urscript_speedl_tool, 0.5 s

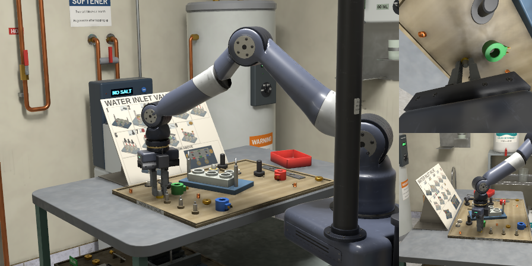R -126 472 1573, 0 100 0, 91 0 41, 18. Base. Camera 501, 0 19 98, 100 2 0

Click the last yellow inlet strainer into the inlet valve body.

speedl(in_tool([0.002, 0.008, -0.027, 0.00, 0.00, 0.00]), a=5)
rq_move(238)
set_base([0.000, 0.000, 0.000])
